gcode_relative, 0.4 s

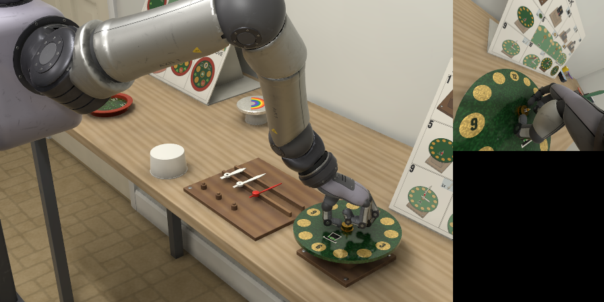R 425 -364 62, 0 0 -100, 71 -71 0, 13, tips 14 21 91, 14 58 91, 5 37 62, -8 34 55. Base. Camera -325 -1058 747, 52 72 -47, 80 -60 -4

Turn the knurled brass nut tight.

G91 G1 X1.7 Y1.1 Z-0.2 A0.1 B0.0 C38.2 S13.7
